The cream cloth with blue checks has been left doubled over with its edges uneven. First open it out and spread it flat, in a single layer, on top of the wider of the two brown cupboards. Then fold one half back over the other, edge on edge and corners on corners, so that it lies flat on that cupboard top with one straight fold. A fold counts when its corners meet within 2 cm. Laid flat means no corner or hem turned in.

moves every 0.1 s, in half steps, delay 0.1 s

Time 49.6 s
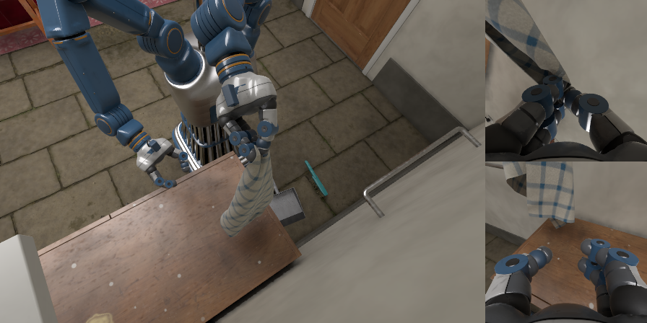C566 R464668315573541445440500420035t500470616i515528617m484528618e412582387 L513592300533537413575434500000t500504615i518492620m482491620e504582424

hold
hold
hold
hold
R510500502507500507500t500498500i500503501m500503500
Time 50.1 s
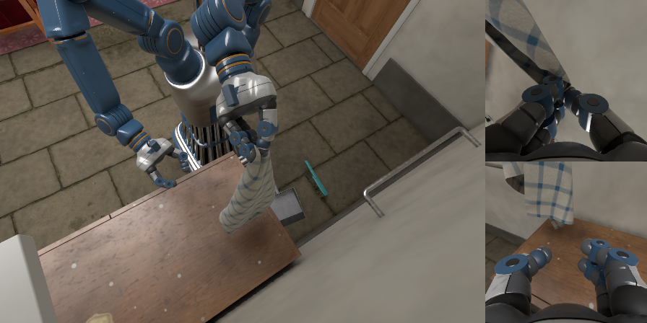C566 R464668315573541445440500420035t500470616i515528617m484528618e412582387 L513592300533537413575434500000t500504615i518492620m482491620e504582424

R523502503513498516500
R533502503515496522500t500498500
R537504505520496527500i500501500
R537504503522496529500
R537502503521498529500
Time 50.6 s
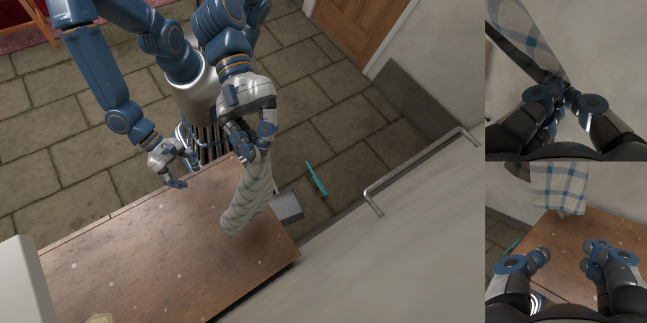C566 R471669316565561454442500418039t500468616i515530618m484530618e416579390 L513592300533537413575434500000t500504615i518492620m482491620e504582424

R537504503518498528500e538490494
R537504503518498524500e547490491
R535504505515504520500
R535504507506516511500
R538502509498526502500
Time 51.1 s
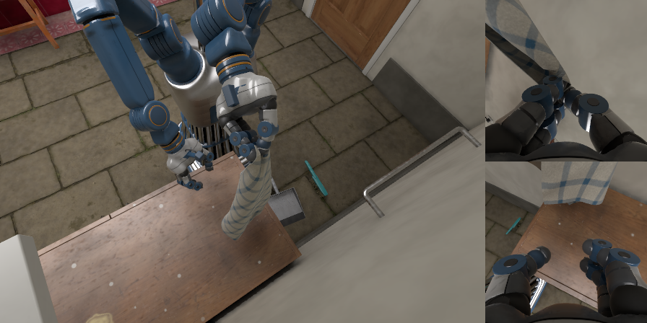C566 R481670317549580464441499419039t500468616i515530618m484531618e427576388 L513592300533537413575434500000t500504615i518492620m482491620e504582424

R540504510493530495500
R542504510491532493500
R540506512489534494500
R542504512489534492500
R540504510489534492500
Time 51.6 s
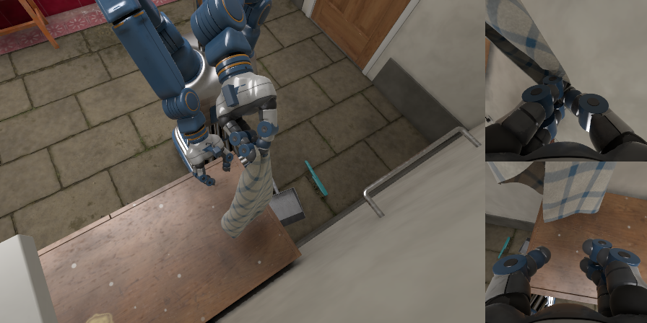C566 R493671320539574445420498441039t500468616i515530618m484531618e435575389 L513592300533537413575434500000t500504615i518492620m482491620e504582424

R540504510489534494500
R538504511489534494500
R537504507487534492500
R537504505485532492500
R537506503481528495500
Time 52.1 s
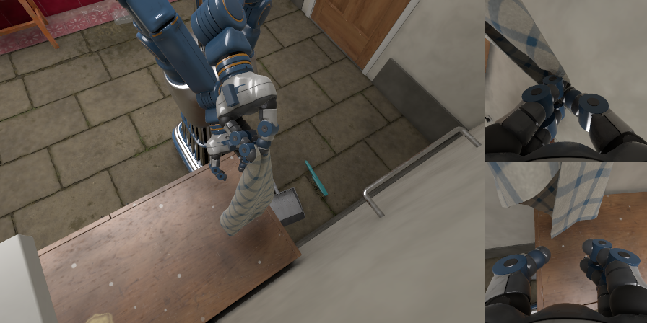C566 R503672322523564427405499470040t500468616i515530618m484531618e448576385 L513592300533537413575434500000t500504615i518492620m482491620e504582424

R536508501477526497500
R536508499473526498500
R534506497473524496500
R530506496475522496500
R524506496480518499500e559536487
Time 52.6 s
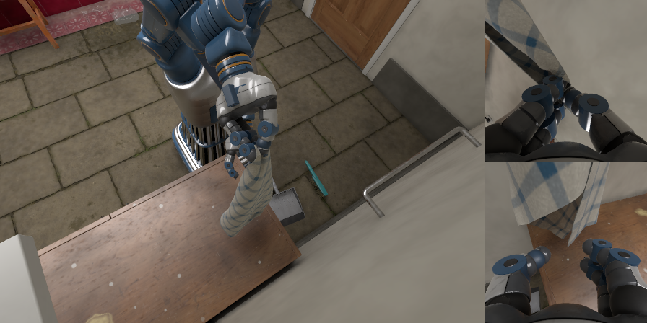C566 R513674322505545411400500494040t500468616i515530618m484531618e468583380 L513592300533537413575434500000t500504615i518492620m482491620e504582424

R516504498486512500500e534526487
hold
hold
hold
hold
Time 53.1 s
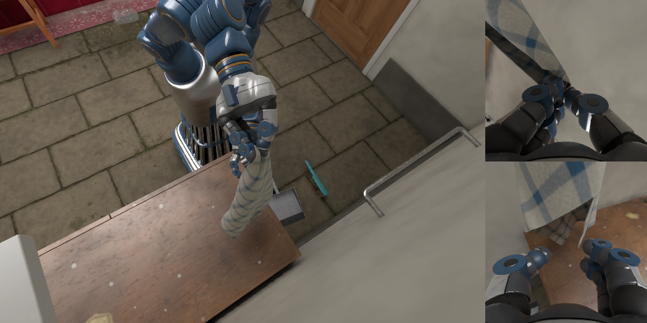C566 R516675321498538407400500502040t500468616i515530618m484531618e477589378 L512592300533537413575434500000t500504615i518492620m482491620e504582424

hold
hold
hold
hold
R494498501492504499500
R486496498486510500500
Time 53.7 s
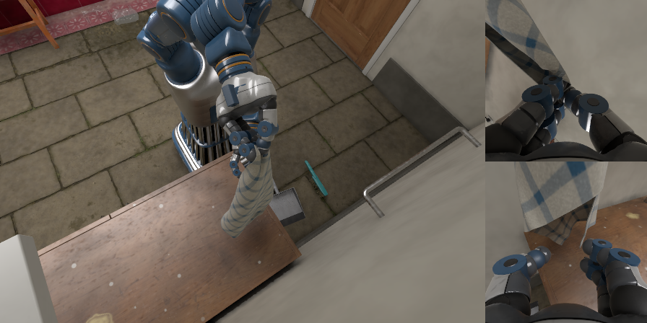C566 R516675321498537407400500502040t500468616i515530618m484531618e477589378 L513592300533537413575434500000t500504615i518492620m482491620e504582424

R483496492482512503500
R482498487482510503500
R485498480488506500500
R488498475494504499500
R488498471496504501500
